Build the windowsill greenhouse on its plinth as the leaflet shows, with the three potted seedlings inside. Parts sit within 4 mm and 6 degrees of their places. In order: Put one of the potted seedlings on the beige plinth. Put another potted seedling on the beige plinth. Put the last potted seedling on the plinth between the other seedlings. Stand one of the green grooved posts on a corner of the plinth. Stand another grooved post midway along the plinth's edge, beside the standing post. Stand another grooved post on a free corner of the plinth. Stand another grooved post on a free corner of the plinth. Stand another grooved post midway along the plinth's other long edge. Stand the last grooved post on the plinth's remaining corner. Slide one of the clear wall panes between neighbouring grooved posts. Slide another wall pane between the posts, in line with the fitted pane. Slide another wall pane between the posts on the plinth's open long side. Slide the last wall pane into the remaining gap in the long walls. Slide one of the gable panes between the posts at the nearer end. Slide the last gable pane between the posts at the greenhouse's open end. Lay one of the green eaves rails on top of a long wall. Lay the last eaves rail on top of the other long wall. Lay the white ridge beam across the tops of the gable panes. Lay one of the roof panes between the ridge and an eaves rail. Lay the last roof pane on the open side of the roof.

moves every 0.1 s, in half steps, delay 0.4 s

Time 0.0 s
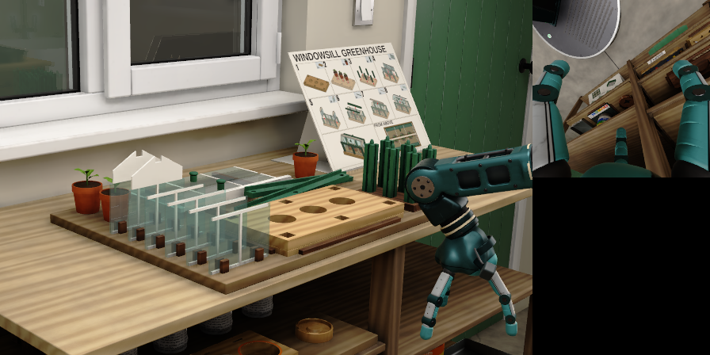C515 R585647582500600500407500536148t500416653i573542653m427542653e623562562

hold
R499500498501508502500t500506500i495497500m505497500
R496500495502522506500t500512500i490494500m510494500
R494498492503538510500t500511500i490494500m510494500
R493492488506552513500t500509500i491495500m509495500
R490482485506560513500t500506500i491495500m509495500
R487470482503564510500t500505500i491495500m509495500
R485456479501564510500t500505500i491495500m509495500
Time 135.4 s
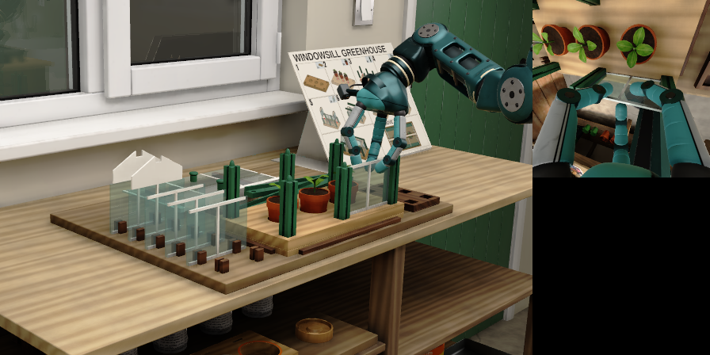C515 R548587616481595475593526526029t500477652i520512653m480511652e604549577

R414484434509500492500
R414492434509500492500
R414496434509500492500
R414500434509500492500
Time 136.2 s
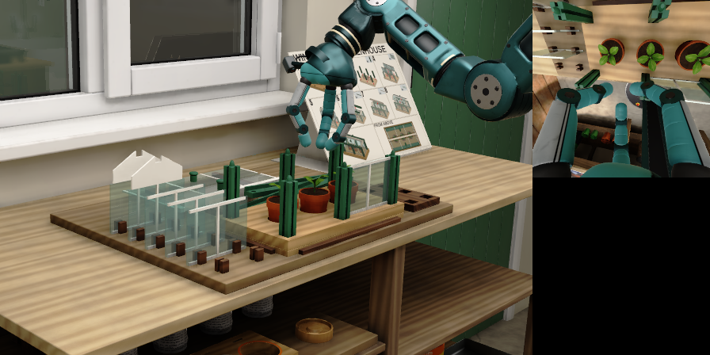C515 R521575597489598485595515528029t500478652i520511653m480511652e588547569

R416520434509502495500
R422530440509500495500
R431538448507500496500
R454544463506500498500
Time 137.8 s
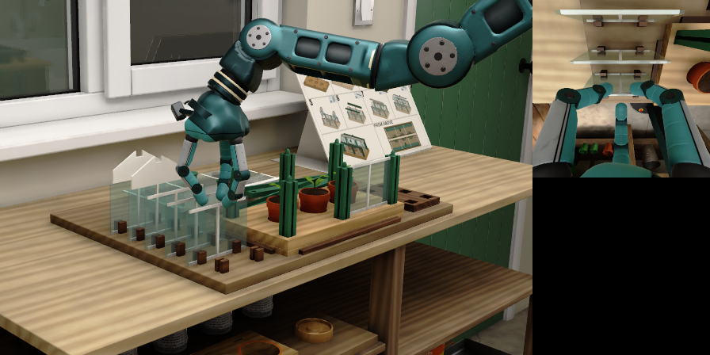C515 R483592567501600500596499528029t500478652i520511653m480511652e562533553

R500500500
hold
Rt500503500i497498500m502499500
Rt500505500i495497500m504498500
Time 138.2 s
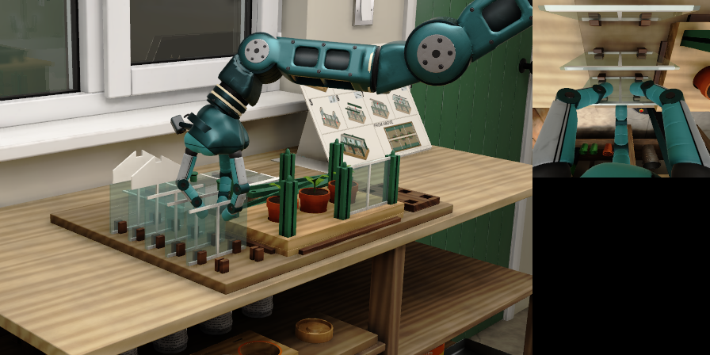C515 R483597567501600499596499528029t500478652i520511653m480511652e562532553

hold
Rt500505500i495497500m504498500
Rt500505500i495497500m504498500
Rt500505500i495497500m504498500
Rt500505500i495497499m504498500
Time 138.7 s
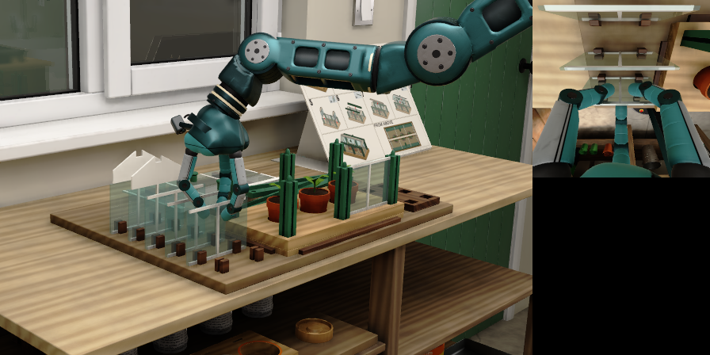C515 R483597568501600499596499528021t500482652i516509653m483510652e562532553

Rt500505500i495497499m504498500
Rt500505500i495497500m504497500
Rt500505500m505497500
Rt500505500i499500500m500500499
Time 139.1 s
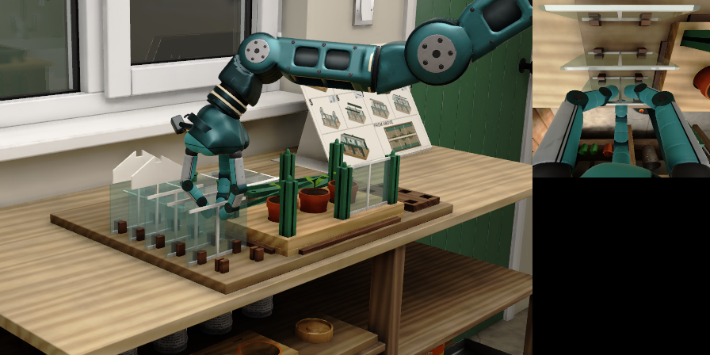C515 R483597568501600499596499528010t500487652i511506653m487507652e562532553

Rt500505497i494496496m507496496
Rt500512492i484491488m517490489
Rt500518487i475486480m526485481
Rt500519487i475485479m526485480
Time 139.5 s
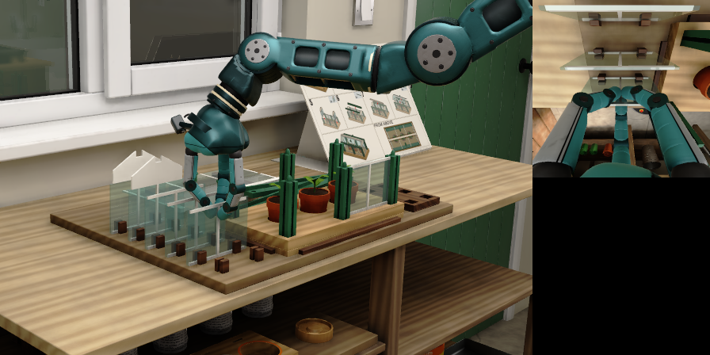C515 R483597568501600499596499528004t500491653i508505654m489506654e562532553

Rt500519488i475486481
hold
hold
R500484500
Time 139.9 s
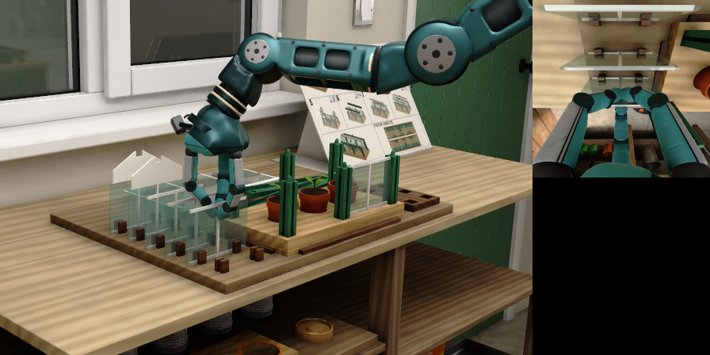C515 R483597568501600499596499528000t500494651i506503651m491505652e562532553

R500468500
R504458502
R509452505
R524440514
R542432522500500500500
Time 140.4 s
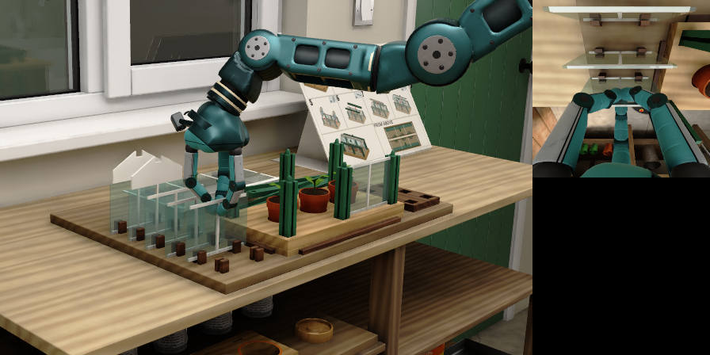C515 R483594567501600499596499528000t500494651i506503651m491505652e562532553

R557432531
R566438536500500500500
R572444539
R575448539
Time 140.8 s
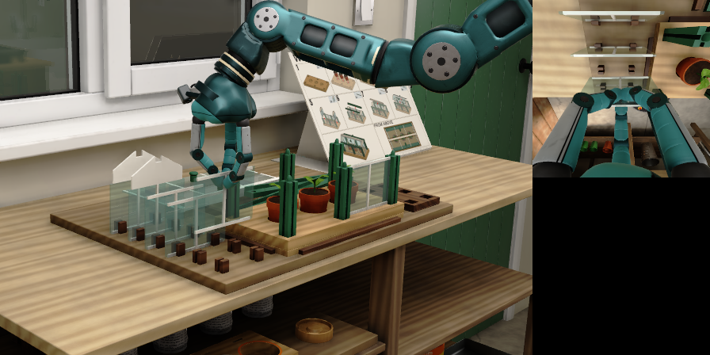C515 R487583569501600500596499528000t500494651i506503651m491505652e564534553

R576452541
R577458542
R577474542
R573490541500500500500
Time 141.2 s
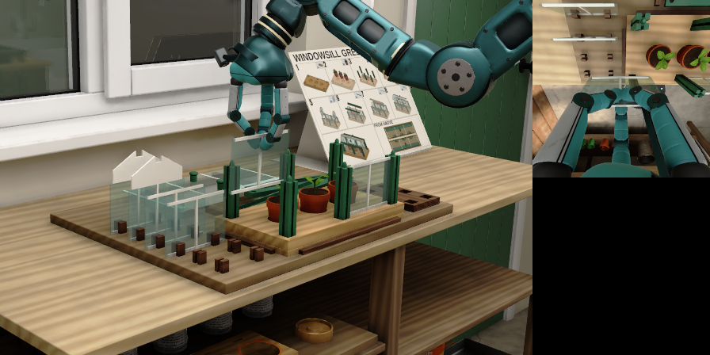C515 R501570577500600500596500528000t500494651i506503651m491505652e571540557

R551512527
R524526514
R507520505
R500508500
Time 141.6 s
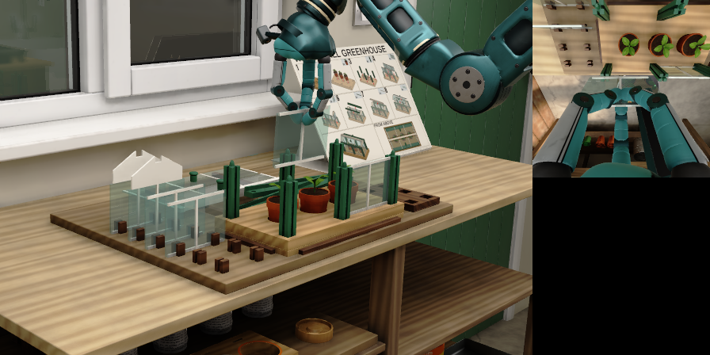C515 R518562586500600500596500528000t500494651i506503651m491505652e578543562

hold
hold
R501500502499500496500
R500502503496500493500
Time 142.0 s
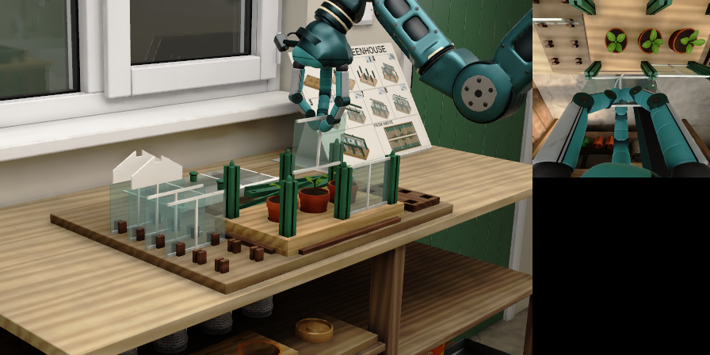C515 R523566589500600500596500528000t500494651i506503651m491505652e583547563

R498506501498500494500
R497506500
R499506498
R500506500
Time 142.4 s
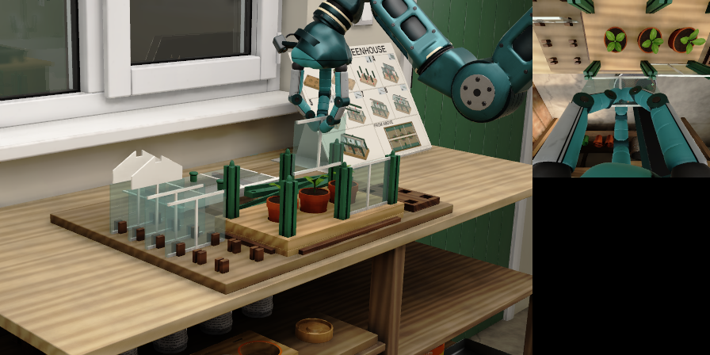C515 R523566589503600499596498528000t500494651i506503651m491505652e582546564

R500506500
R500506500
R500508500
R500508500
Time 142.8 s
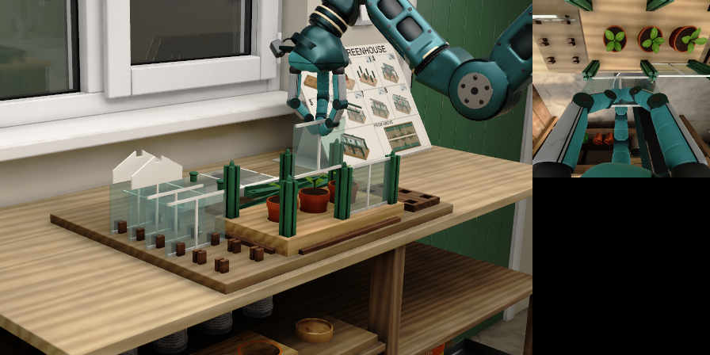C515 R523568589504600499596497528000t500494651i506503651m491505652e582546564

hold
hold
hold
R502522499
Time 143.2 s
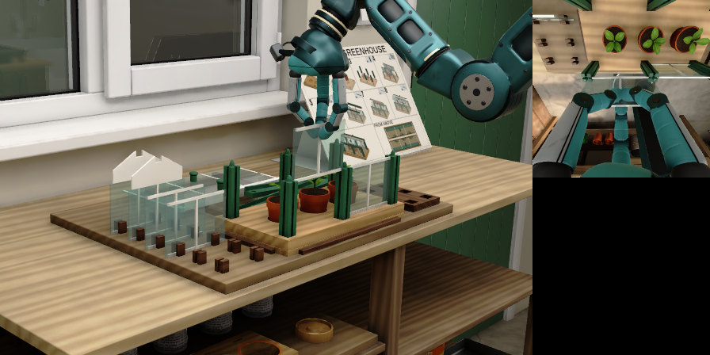C515 R523569589504600499596497528000t500494651i506503651m491505652e583546563

R500544500
R500556500
R500558500
R502558499
R500554500
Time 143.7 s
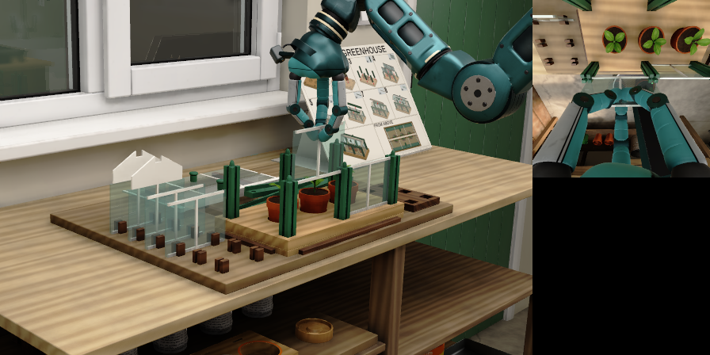C515 R523573589504600499596497528000t500494651i506503651m491505652e585548562

R500542500
R500526500
R502514499
hold
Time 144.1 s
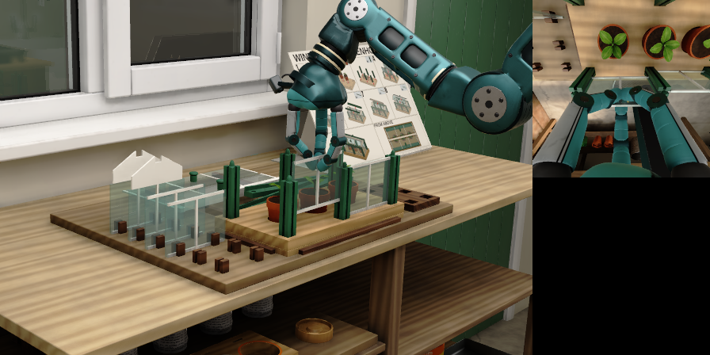C515 R523584589504600499596497528000t500494651i506503651m491505652e587550560

hold
R498500501
R498500501
hold
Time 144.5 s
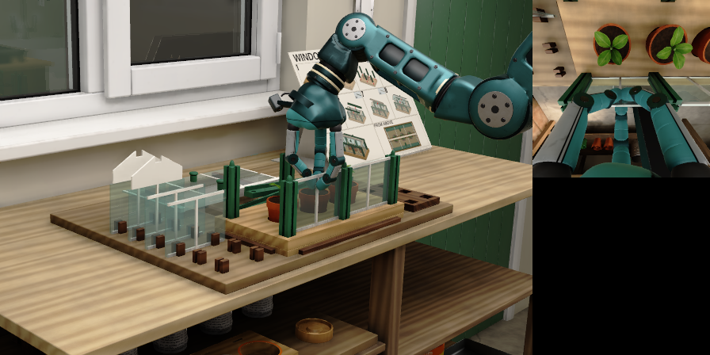C515 R523590589503600499596497528000t500494651i506503651m491505652e589552559

hold
hold
hold
hold
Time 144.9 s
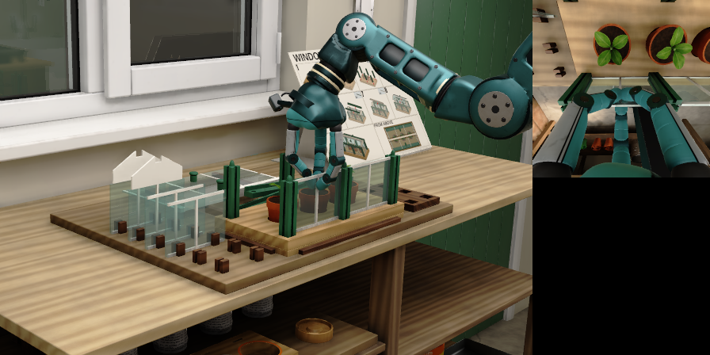C515 R523590589503600499596497528000t500494651i506503651m491505652e589552559

Rt500518488i477487481
Rt500517488
Rt500508495i489493492m514492492
Rt500498500i502501501m501500500
Rt500497500i503502501m499500500
Rt500496500i503502501m499501500
Rt500497500i503502500m499501499
Rt500497500i503502500m498501500
Rt500491501i509505500m492504500
